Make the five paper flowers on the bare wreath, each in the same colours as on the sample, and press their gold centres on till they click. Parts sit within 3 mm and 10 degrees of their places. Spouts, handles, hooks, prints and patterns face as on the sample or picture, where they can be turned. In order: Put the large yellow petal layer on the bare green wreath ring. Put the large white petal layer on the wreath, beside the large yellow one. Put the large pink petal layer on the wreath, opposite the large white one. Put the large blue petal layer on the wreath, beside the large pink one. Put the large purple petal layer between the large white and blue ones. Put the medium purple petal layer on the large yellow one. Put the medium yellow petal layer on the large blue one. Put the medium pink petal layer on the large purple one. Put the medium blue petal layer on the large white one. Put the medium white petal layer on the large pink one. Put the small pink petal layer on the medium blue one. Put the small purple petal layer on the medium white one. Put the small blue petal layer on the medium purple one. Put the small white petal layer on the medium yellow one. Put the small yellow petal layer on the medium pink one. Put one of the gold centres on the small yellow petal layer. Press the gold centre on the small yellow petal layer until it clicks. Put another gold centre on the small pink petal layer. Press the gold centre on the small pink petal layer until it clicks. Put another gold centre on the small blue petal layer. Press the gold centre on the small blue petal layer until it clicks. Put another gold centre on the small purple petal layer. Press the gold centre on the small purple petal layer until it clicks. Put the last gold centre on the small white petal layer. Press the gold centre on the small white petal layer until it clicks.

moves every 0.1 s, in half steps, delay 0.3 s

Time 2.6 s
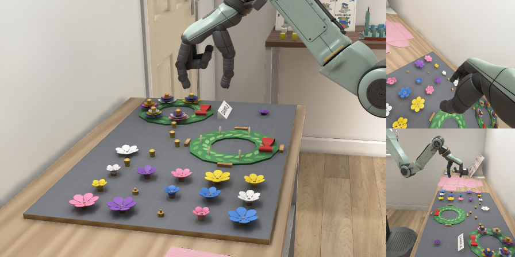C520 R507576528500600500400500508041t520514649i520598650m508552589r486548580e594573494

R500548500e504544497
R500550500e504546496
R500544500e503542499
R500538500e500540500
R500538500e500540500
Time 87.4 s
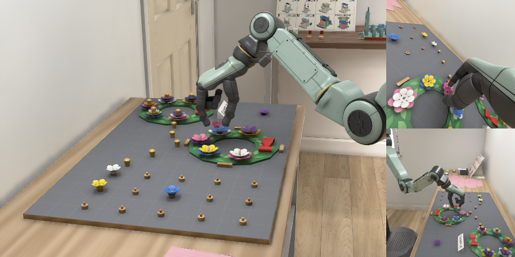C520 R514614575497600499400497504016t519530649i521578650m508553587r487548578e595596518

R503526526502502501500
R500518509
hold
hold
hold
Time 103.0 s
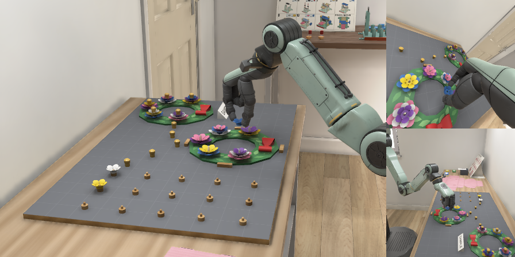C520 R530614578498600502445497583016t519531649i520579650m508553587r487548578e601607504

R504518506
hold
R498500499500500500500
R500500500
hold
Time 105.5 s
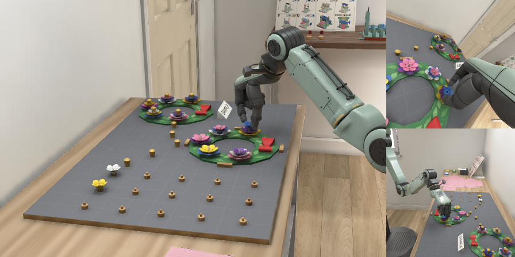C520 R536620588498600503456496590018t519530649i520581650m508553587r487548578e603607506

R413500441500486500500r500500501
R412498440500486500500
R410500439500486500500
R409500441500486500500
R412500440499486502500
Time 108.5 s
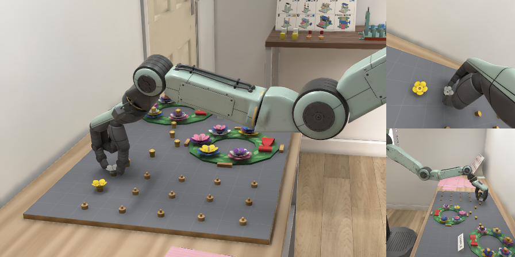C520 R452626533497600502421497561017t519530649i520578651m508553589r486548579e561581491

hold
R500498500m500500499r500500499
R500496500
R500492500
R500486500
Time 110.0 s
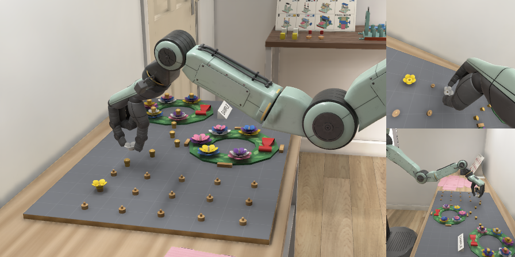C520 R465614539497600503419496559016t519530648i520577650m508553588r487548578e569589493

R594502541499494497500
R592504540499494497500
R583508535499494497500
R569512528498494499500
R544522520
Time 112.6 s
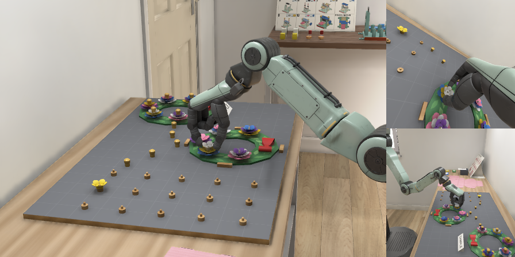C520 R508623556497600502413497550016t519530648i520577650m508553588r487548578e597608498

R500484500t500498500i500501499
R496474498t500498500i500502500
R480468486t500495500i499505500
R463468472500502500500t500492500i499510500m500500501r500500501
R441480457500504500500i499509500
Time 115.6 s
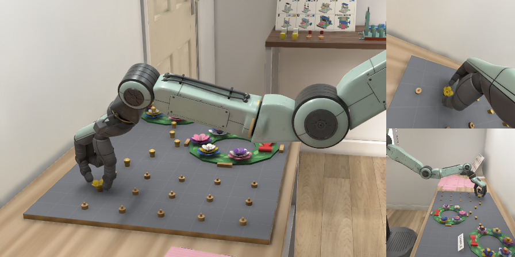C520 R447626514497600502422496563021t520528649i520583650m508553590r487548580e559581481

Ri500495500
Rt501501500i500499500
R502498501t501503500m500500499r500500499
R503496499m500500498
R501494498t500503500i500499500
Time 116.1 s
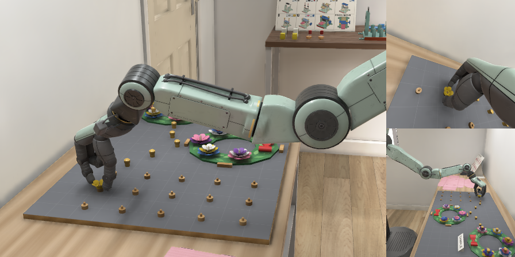C520 R447626514497600502422496563018t519528649i521577650m508553590r487548580e559581480

R500488500r500500499
R500474500
R503464504
R514456516500498500500
R529456532500494500500
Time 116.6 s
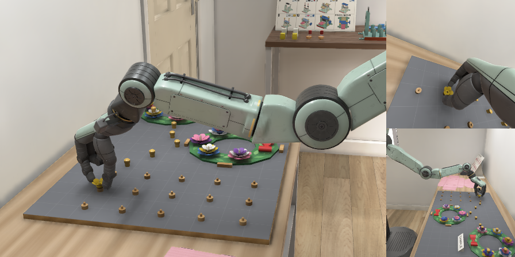C520 R447625514497600502422496563017t520530649i521578651m508553588r487548578e559581480

R547472553498490499500
R560488568498488499500
R567498576500488500500
R569500577500486500500
R569502577499486497500
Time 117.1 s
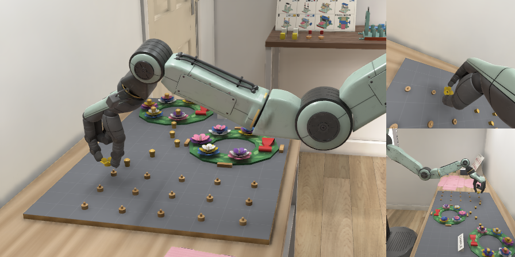C520 R453614520497600502420496559016t519530649i521578651m508553588r487548578e562584485

R567500576499488497500
R567500576500488500500
R567500576500486500500
R570500575498486499500
R567500576500488500500
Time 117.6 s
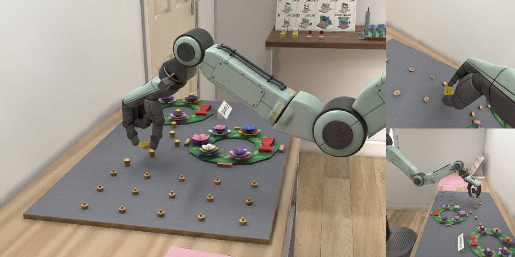C520 R472614542497600502413496549016t519530649i521578651m508553588r487548578e574593496

R567500576501488498500
R566502574499488497500
R559506565500488500500
R548512556500488500500
R531522536498492499500
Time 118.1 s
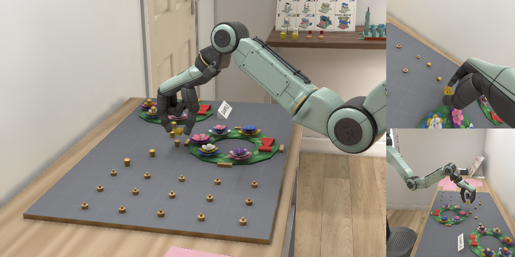C520 R491614563496600502407496537016t519530649i521578651m508553588r487548578e584596508

R515526519500496500500
R506518505
hold
hold
hold
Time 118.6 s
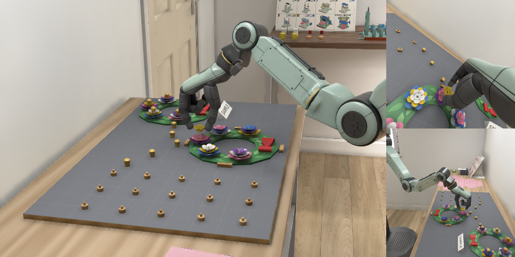C520 R502619575496600501404496529016t519530649i521578651m508553588r487548578e591596514

R500504500500498500500
R500510500
R500512500500498500500
R500510500
R500508500
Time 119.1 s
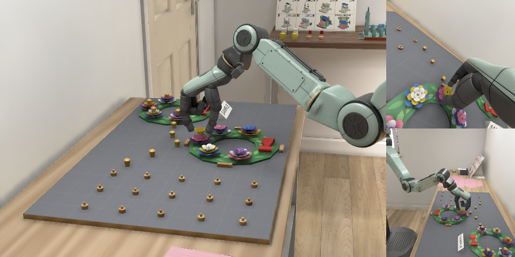C520 R503620575496600501404496528016t519530649i521578651m508553588r487548578e591596514

R500508500
hold
hold
hold
R500500500t500501500i500499500
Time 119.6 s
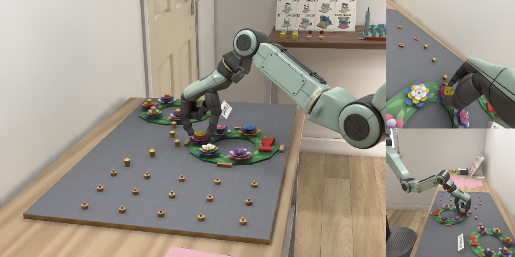C520 R503623575496600501404496527016t519530649i521578651m508553588r487548578e592597514

R500502500t501500500i500499500
Rt500499500i500501500
R500498500
R500494500t500499500i500502500
R500490500t500498500
R500488500t500495500i499506500
R500484500t500497500m500500501r500500501
R500480500500504500500t500500499i499504499
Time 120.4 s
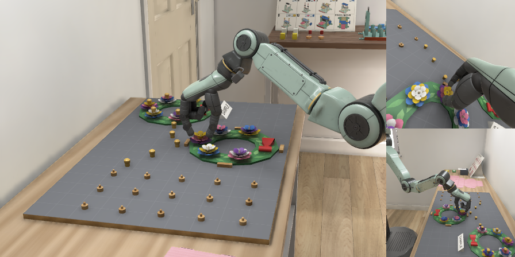C520 R503622576496600501404496527018t520529649i521579651m508553588r487548578e592597514

R500478500500508500500m500500501r500500501
R496474498500516500500t500502500m500500501r500500501
R490474497500524500500
R478478495500530500500
R467486495501534498500
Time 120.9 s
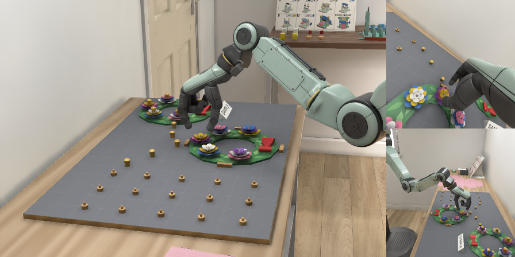C520 R503618576496600501405496530023t520526648i520584650m508553589r487548579e591596514

R460494495501536498500
R460502495500536500500
R464510495500534500500
R469516495500534500500
R478520495502534501500
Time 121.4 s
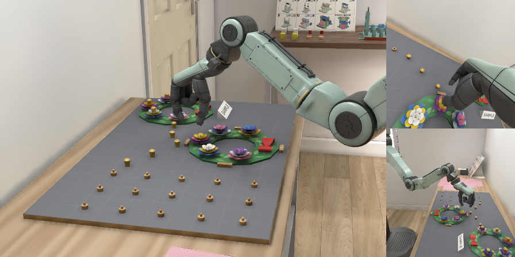C520 R496613575497600502418497556022t520527649i520585650m508553589r487548579e585594511

R486524497503534499500
R492524498501534498500
R496520498500532500500
R500518500502524501500
R500514500502514501500
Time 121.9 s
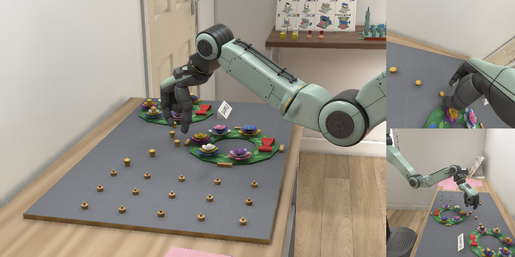C520 R489618574498600502441497580022t520528649i520585650m508553589r487548579e578591506

R501508498500506500500
hold
R500500500
hold
R500502500t500502500i500499500
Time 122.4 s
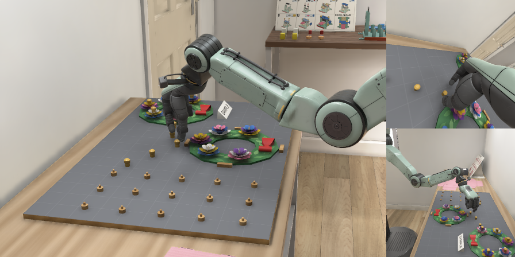C520 R488622574498600503457497590022t520528649i520585650m508553589r487548579e576591504

R500514500t500505500i500496500
R500526500t500505500
R500528500t500505500i500496500
R500522500t499505500i500496500
Rt499505500i500496500
Rt500504500i501496500
Rt500505500i500496500
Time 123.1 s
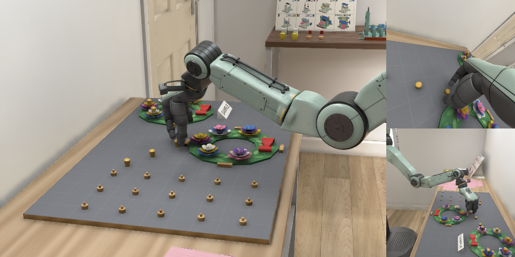C520 R488626574499600503457497590015t520533649i520581650m508553589r487548579e577592503

R500500500t500505500i500496500
Rt500505500i500496500
Rt500505500i501496500
Rt500501500i500499500
R500496500t500501499m500500499r500500499
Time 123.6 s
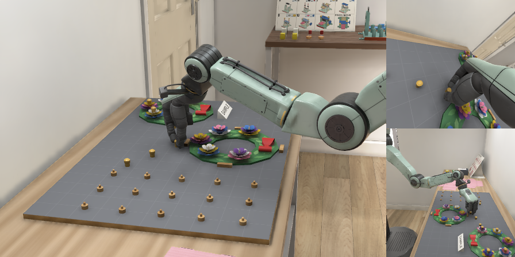C520 R488628574498600503457497590005t519540649i521575650m508553589r487548579e577592503

R500490500
R498478499m500500498
R500466500r500500499
R503452499501498498500
R511444501501496498500
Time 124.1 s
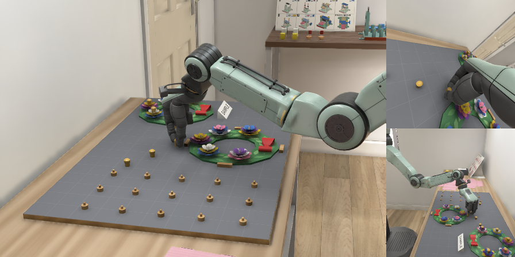C520 R488627574498600503457497590002t519542649i521574650m508553589r487548579e577592503

R537450503500492500500
R562468506498490499500
R566496506498488499500
R558516505500488500500
R535530502498492499500
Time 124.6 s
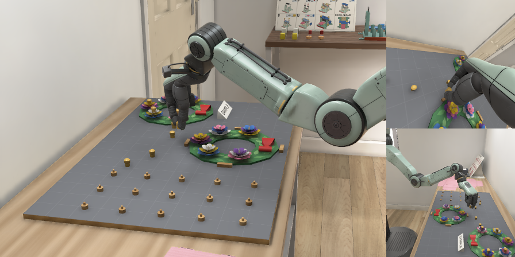C520 R492614574498600504454496589002t519542649i521574650m508553588r487548578e577592504

R513532500498496499500
R504520502
hold
R500500500
hold
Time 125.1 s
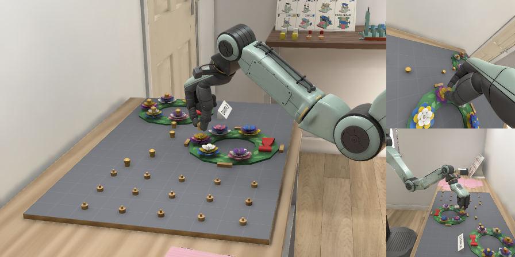C520 R504618575498600503447497585002t519542649i521574650m508553588r487548578e587599504

hold
R500506500
R500510500
R500512500
R498510499
R500508500
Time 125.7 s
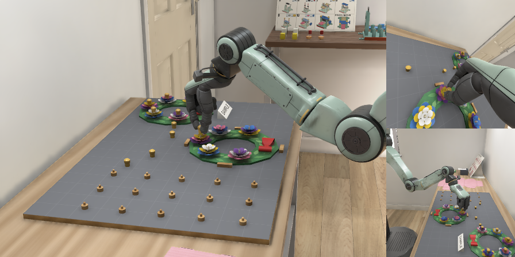C520 R504619575498600503447497585002t519542649i521574650m508553588r487548578e587600504

R500504500
hold
hold
hold
R500502500
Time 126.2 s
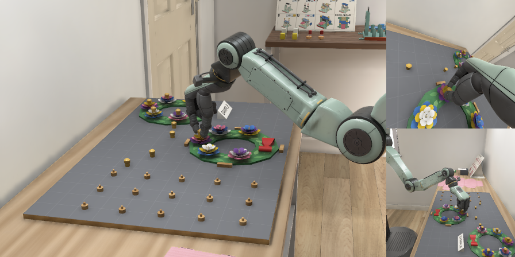C520 R504622575498600503447497585002t519542649i521574650m508553588r487548578e588600503

Rt500501500
Rt500499500i500501500
R501496498
R501488498t500499500i500502500
R501480498t500498500
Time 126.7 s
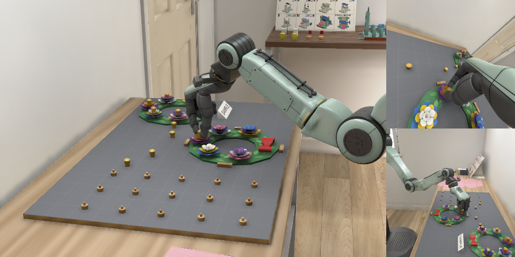C520 R504622575498600503447497585003t519542649i521574650m508553588r487548578e588600503

R504478496t500495500i499503500
R507480490t500492500i499506500m500500501r500500501
R512490481i499504500m500500502
R516500477r500500501
R511510483r500500501
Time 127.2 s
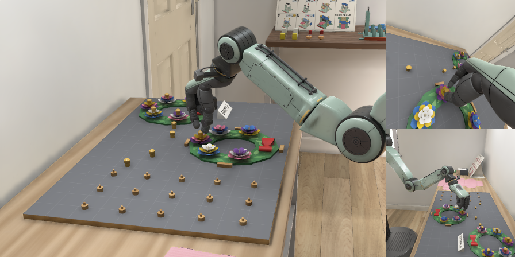C520 R504618574498600503447497585008t519538649i521577650m508553588r487548578e587600504

R504516493
R504526497
R506536496
R510548494
R510558494
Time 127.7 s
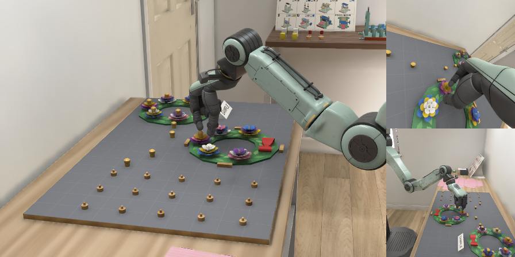C520 R507619570498600503447496585014t519533649i520580650m508553589r487548579e590602501

R509560496
R507556495
R503538499
R499518502i500498501
R496502504
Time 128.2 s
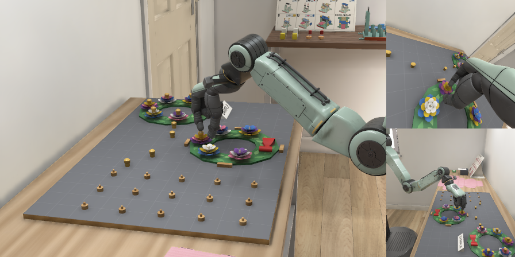C520 R507619570494600507447490584015t519533649i520581650m508553590r487548579e592605499

R495490506
R491490513
R485494521
R485508521i500500499
R488516519
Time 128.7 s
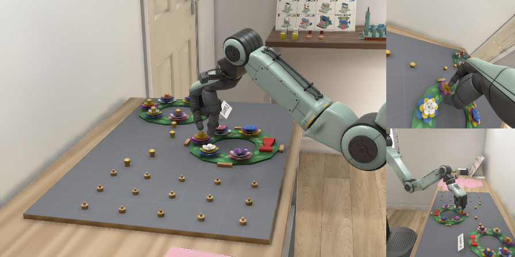C520 R506618571498600503447496585014t519533649i520579651m508553589r487548579e590603501

R495512511i500501500
hold
hold
hold
R500508500t500502500i500497500
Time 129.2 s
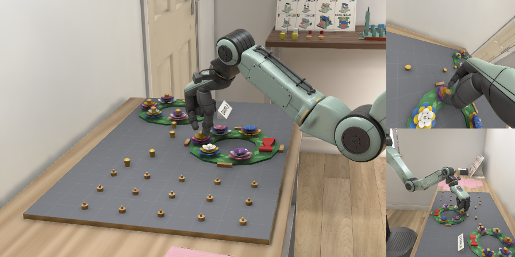C520 R504620576499600503447497585015t519533649i520579650m508553590r487548579e587599504

R500514500t500505500i500494500
R500512500i500494500
Rt500504500i501494500
Rt500504500i501494500
Rt500504500i501494500
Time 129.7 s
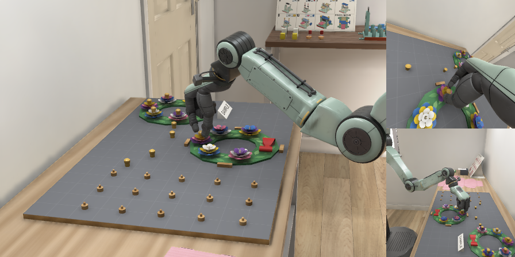C520 R504622576498600503447497585010t519536649i521576650m508553590r487548579e588600504

Rt500499500i500494500
Rt500501499i500498499
R500496500m500499499r500500499
R501494498m500499498
hold
